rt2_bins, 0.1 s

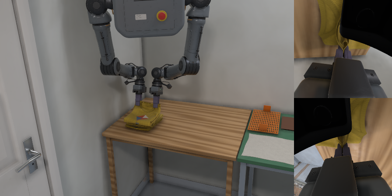R 273 -20 110, -27 11 -96, 88 -38 -29, 7. L 323 93 110, -27 12 -95, -87 39 30, 8. Base. Camera -1493 19 841, 93 1 -36, -1 -100 -5

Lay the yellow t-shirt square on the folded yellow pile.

0 130 127 125 129 129 128 235 130 127 125 129 129 128 242 128 128 128
